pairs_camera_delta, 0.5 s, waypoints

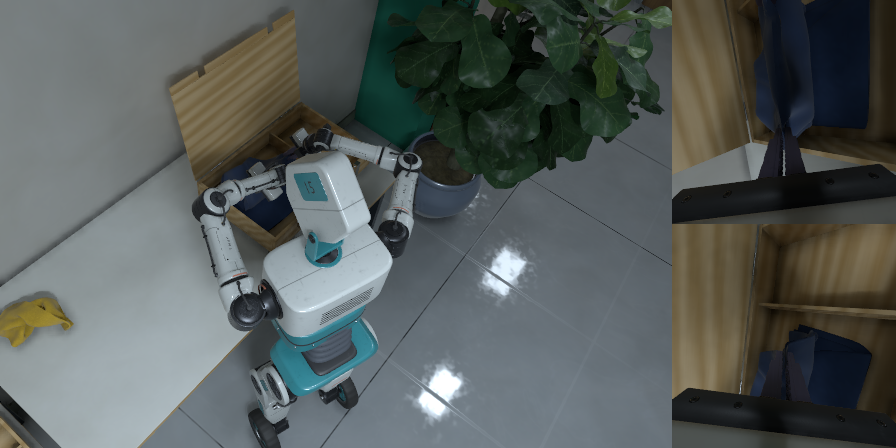R -181 -261 2069, -54 10 84, 57 78 27, 7. L -315 -127 1954, -53 11 84, 57 77 26, 5. Base. Camera 2528, 13 -56 -82

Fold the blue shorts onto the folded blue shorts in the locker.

R: position x=+3 y=+3 z=+0 rotation rx=+0.0 ry=+0.0 rz=-0.1 grip=-1 | L: position x=+3 y=+3 z=+0 rotation rx=+0.1 ry=+0.0 rz=-0.1 grip=-5 | base forward=+0 left=+0 turn_left=+0.0
